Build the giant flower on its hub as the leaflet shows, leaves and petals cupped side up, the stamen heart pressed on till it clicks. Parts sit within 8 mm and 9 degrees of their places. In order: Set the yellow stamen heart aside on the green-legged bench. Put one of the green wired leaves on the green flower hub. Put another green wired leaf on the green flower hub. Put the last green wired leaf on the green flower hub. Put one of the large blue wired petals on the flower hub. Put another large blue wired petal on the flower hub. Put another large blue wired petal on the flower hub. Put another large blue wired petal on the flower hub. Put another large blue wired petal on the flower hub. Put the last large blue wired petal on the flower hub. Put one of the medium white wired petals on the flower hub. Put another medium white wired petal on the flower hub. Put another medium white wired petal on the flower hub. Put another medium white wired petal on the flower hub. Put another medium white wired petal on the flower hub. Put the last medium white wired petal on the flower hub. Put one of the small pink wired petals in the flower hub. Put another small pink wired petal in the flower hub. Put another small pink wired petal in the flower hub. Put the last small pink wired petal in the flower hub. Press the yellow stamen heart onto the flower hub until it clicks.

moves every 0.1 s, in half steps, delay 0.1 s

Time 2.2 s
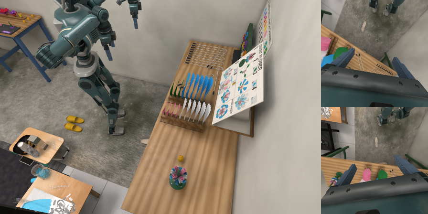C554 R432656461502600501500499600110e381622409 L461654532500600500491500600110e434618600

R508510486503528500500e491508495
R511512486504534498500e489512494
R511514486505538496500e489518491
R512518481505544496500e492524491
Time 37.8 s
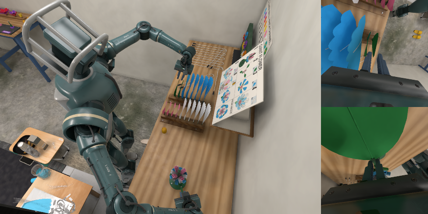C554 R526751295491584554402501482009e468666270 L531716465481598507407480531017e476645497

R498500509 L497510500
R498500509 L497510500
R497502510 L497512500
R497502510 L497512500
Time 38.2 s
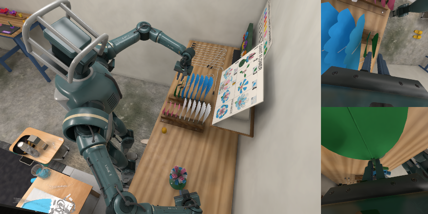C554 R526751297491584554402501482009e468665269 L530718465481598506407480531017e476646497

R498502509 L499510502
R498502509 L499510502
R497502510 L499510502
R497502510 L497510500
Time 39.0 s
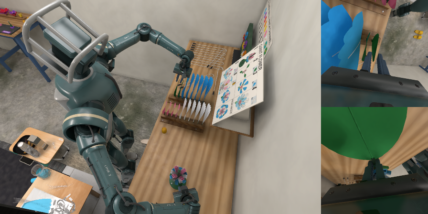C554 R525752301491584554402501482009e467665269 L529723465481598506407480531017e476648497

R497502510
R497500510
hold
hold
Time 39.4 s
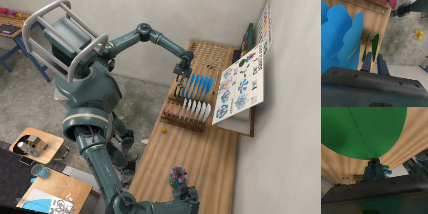C554 R524752303491584554402501482009e467665269 L529723465481598506407480531017e476648497

R499500504500500500510 L500500500502500501483
R499500504500500500507
hold
R499502502
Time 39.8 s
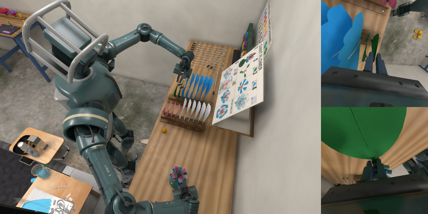C554 R525752303491584553402501482016e467665269 L529723465481598507407479531002e477648497

R499500502
R500492497 L499494502498500499500
R502480491500498500500 L497486500500500497500
R507460485498496499500 L496476502500500497500
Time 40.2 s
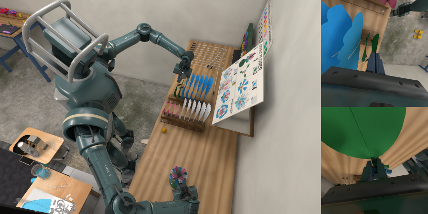C554 R524751303491584554402501482016e466664269 L529722465482598507407480531001e476647498

R511446483500492497500 L494472501500500497500
R518434493495480494500 L494470501500500497500
R524432508490468490504e518468506 L494470501498500499500
R527434531488456486500e527470514 L492470497498496503500
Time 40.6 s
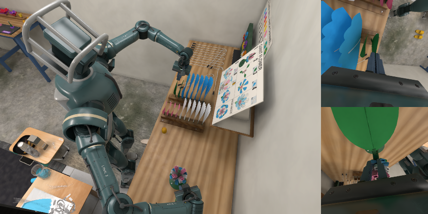C554 R527738301488586550404504471016e467659268 L528716465484598506407483531001e473644500

R523438548487446485500 L486470489497492508500
R514448571485440483500 L478472476495486516500
R503456588485436483500 L472476464493480525500
R489466603485434486500 L469480451490474533500
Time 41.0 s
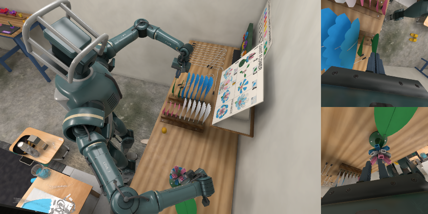C554 R531726314481592534426509434020e475654273 L524710462475597502406475524001e475643498

R479474613486436489500 L468480440488470536500
R469480615487436487500 L473482434488468536500
R462484612487434487500e553480556 L481484430486466535500
R456486610487434487500e554474564 L490486424486464532500
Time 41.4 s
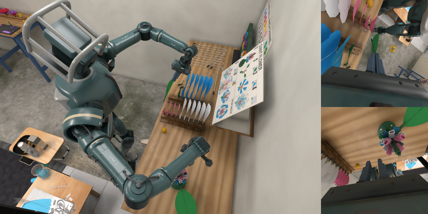C554 R526720339479597512468505405020e486650284 L518705448452586485413452506001e480646492

R453486610487432487500 L498488420484464531500
R450486605487432485500 L506492424484464528500
R449486602486434482500 L515494428485466523500
R448486601486436482500 L522494426485464523500e519522469
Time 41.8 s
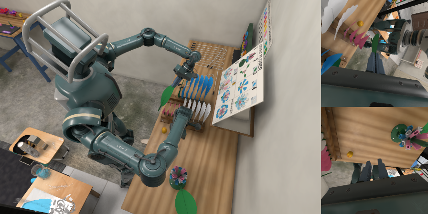C554 R516717363489599492520494402020e498645302 L518703431441571461426433490001e484652485

R450488595488438483500e535476602 L526496424486462525500
R457494578491448483500e524476594 L526496434489468521500
R465500562493460487500 L523496447489474517500
R478508539496474492500 L515498464491482511500
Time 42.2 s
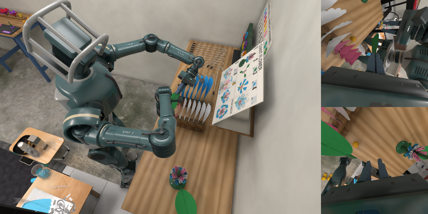C554 R506715382509598481557480420020e504641323 L523702416443556440443420480001e487657479

R490512520498486496500 L510500477495488506500
hold
R502502501500498500500 L501500498
hold
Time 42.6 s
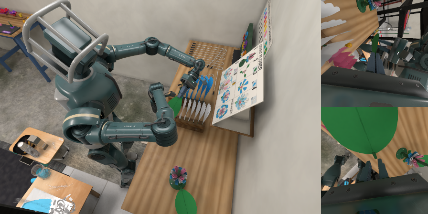C554 R504717386514597480564476427020e504642326 L525702412445551434449417479001e487659478

L500500500
hold
hold
R506510499501500498500
R510522497
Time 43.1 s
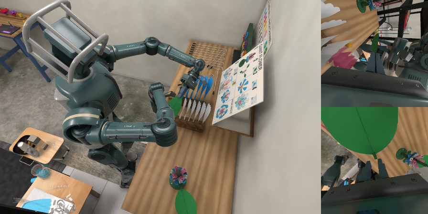C554 R505718387514597481564476427020e505642326 L525702412445551434448417479001e487659478

R509528495
R506528495
R505522496
R502516497
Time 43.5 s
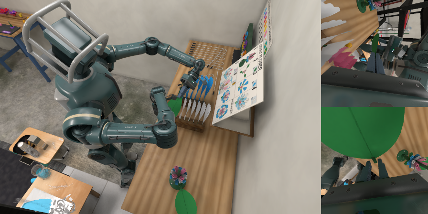C554 R506723385514597481564476427020e505645326 L525702412445551434448417479001e487658478

R501508498
hold
hold
R500500500500498500480
hold
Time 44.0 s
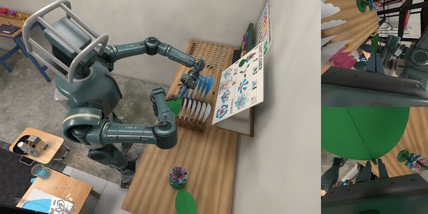C554 R506724385514597481564476427019e505646326 L525702412445551434448417479001e487658478

hold
hold
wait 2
L500500500500500500516
hold
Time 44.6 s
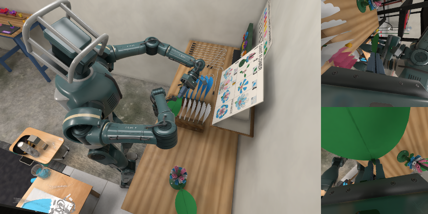C554 R506725385515597481565476428009e505646326 L525702412445551434448417479001e487658478

hold
hold
L503498502
L507494508
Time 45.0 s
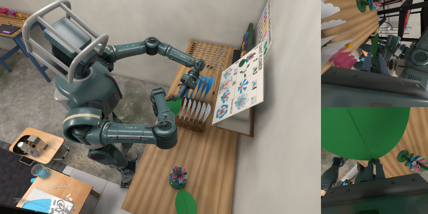C554 R506725385515597481565476428009e505646326 L525702412445551434448417479017e488658478

L512488514
L517482523
R504502495500502500500 L521480529
R510504487498502503500 L519484527501502496500
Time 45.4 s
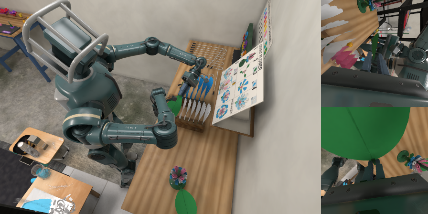C554 R506725385515597481565476428009e505646326 L528699416445551434448417478017e488657476

R520510470495504509500 L512490530503506490500
R533518450493506515500 L506498535507512485500
R548526431491508521500 L501510544513518477500
R557532415490510525500 L498518552516524469500
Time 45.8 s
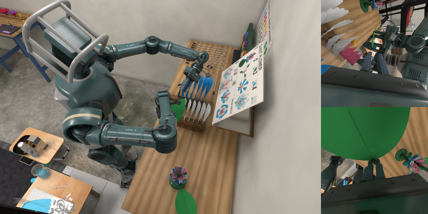C554 R512727377505597477564479426009e504649319 L531697423446559440439423479017e488654477

R559536410492508527500 L499520560518532466500
R558536411492508527500 L502522567520536465500
R554540413492506527500 L505522569520538467500
R550544415493502525500 L505520572522540469500
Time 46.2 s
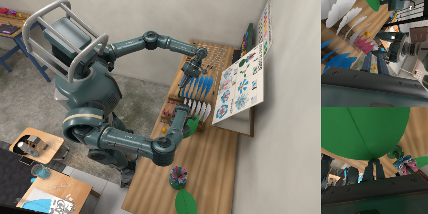C554 R525735356483594471562488423009e502655312 L531702437452579462418445488017e486649482

R548546421493500522500 L508522572522542469500
R545544431494500521500 L512522570520544470500
R539538446494498518500 L517522563519542472500
R535532458493496515500 L521520554518538473500e489478514
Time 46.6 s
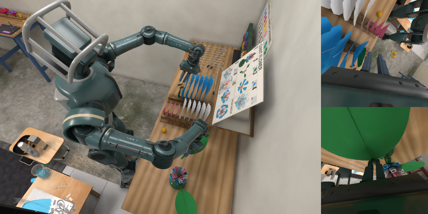C554 R535745340465588468563496422009e503664316 L533707453465593489407466510017e483645487

R527526468493496512500 L523520543514532478500e493486510
R518520476495498509500 L521522531511524483500
R507514480498500506500 L514524521507516488500
R498510483498500503500 L504520511504508495500
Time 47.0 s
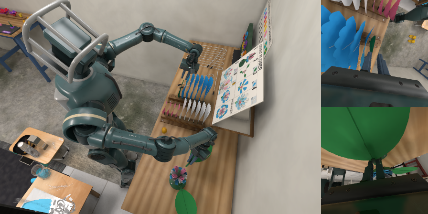C554 R540750333458583464564499423009e503671324 L538712461479598505407478529017e482643489

R497506488 L500514503501504498500
hold
R498500499
hold
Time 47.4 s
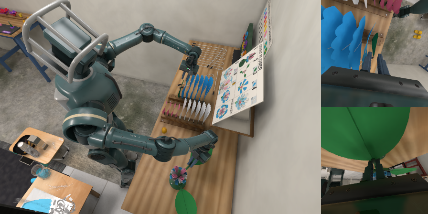C554 R539751331457583463564499423009e503671323 L538714462481598506407480532017e482644489

hold
hold
R501498498500500503500 L499502502
R500496497 L499504502501498498500
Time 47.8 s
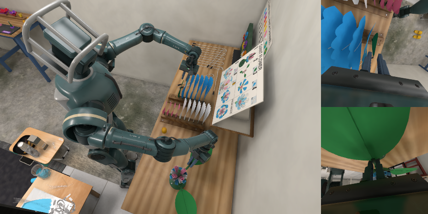C554 R539751330457582463564500423009e503671323 L538714462481598506407480531017e481644489

R495498496500498503500 L499508502
R494498495 L497510500
R492500494 L497510500
R493502492 L497510500
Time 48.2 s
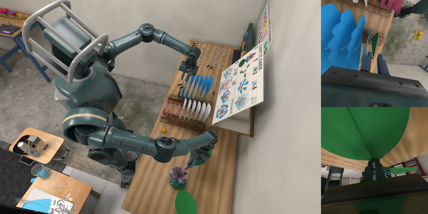C554 R538751329456582463565501424009e502671321 L538716462481598507407480530017e481645490

R493502492 L497510500
R492500494 L499512502
R492500494 L499512502
R493502492 L497510500
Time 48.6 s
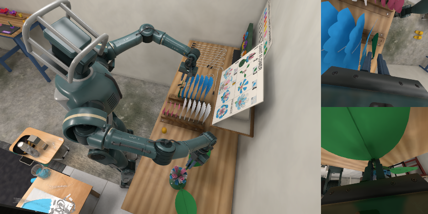C554 R536751328456582463565501424009e502670319 L537719463481598507407480530017e481646490

R492502494 L497510500
R492500494 L499510502
R493500492 L499510502
R493502492 L497510500
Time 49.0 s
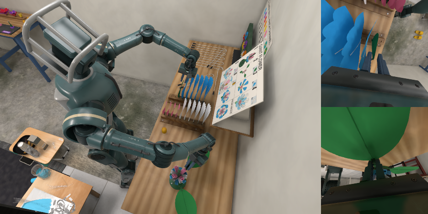C554 R535752326456582463565501424009e502669316 L537721463481598507407480530017e481647490

R492502494 L497510500
R490502493 L499510502
R492500494 L500508500
R492500494
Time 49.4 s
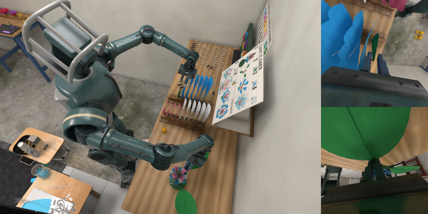C554 R533752325456582463565500424009e501669314 L537723463481598507407480530017e481648490

R492502494
R490502493
R494500495
hold
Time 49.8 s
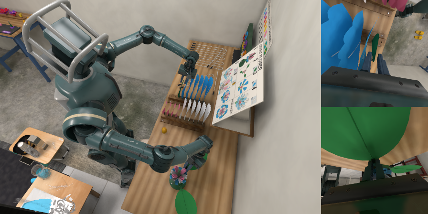C554 R531752324456582463565500424009e500668312 L537723463481598507407480530017e481648490

R498500499
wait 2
R498500499500500500510 L500500500500500500483
R498500499500500500507
hold
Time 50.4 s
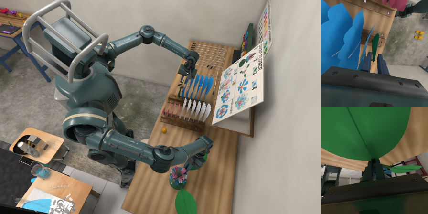C554 R531752324456582463565501424013e500668311 L537723463481598507407480530012e481648490

hold
hold
hold
R502496501 L497496500
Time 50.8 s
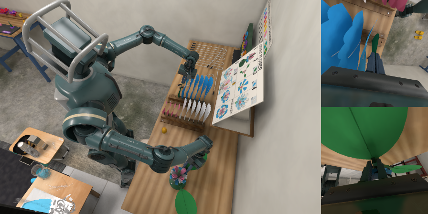C554 R531752324456582463565501424016e500668311 L537723463481598507407480530001e481648490

R505488504 L497486500500500497500
R508476509 L496476502
R511468516500498500500 L495468504500500497500
R508464529500492497500 L492462501498498496500
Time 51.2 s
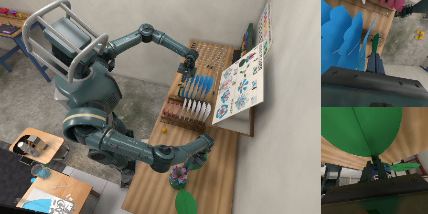C554 R533748325456582463565501424016e501666312 L536718463483598506407482531001e479645492

R501462548502484494500 L489458501495496496500
R494462566505478491504 L479456501488486499500
R492464580507472488500e509462517 L467456500480470500500
R490464585510468487500 L458456498470456500500e442486559
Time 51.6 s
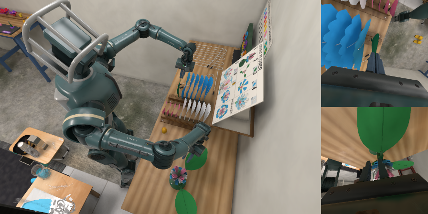C554 R532739339469586459577498436020e503659314 L531709463485599496403486520001e473641500

R487460589510468487500 L453456499464448500500
R488456594509468485500 L451454498462444504500
R489452600512466481500 L455454496461442505500
R488450601512464481500 L459458494460442507500
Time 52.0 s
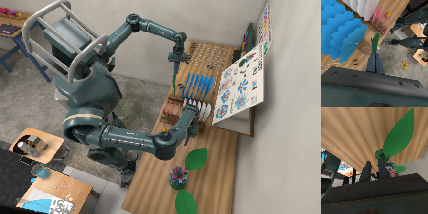C554 R530730360490591461590491457020e504651320 L521699463492593463403484482001e456642514

R486446603513464480500 L460462492458444508500
R485444602514464478500 L464470488459446511500
R482444602514464478500 L466478482459446511500
R479444603514462478500 L470484477457446513500
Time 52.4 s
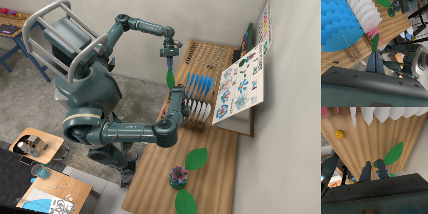C554 R527717384516594471596478483020e505644330 L513692460508576436420467451001e438647523

R478444601515462477500e495460549 L471488475458448515500
R474444599514464475500 L474492472457450517500
R474446593514466475500 L475496470455452519500
R478454581514468478500 L477498475460456520500
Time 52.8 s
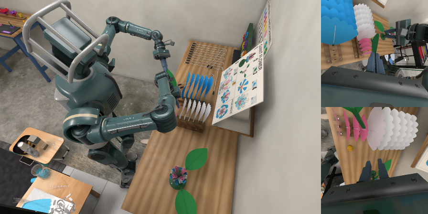C554 R521705406540591488592461506020e504635340 L507690454528554421448439440001e422652526

R483466565511474483500 L480498480468462516500
R489482547507480488500 L487498485476472512500
R498496529505488491500 L493498490484482508500
R503504515504494495500 L496498495490490503500
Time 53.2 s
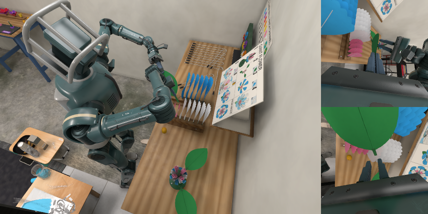C554 R519700417550586500585451518020e502633346 L503689451541542419469424444001e413654527

hold
hold
hold
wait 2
R511506506
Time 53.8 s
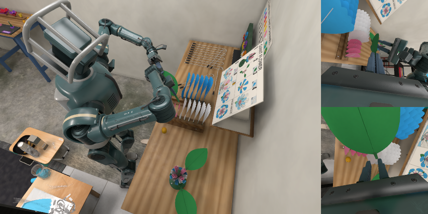C554 R519700417551586501585450518020e502633346 L503689450543541419469423445001e412654527

R520514510501498498500
R521522506
R516526502
R512520501
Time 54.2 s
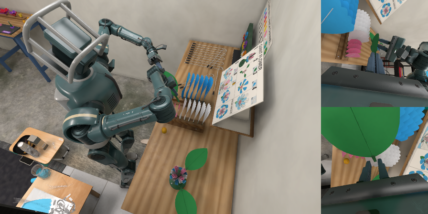C554 R523704419551586502584449519020e503636347 L503689450543541419469423445001e412654527

R510514500
hold
hold
R500500500502500501480
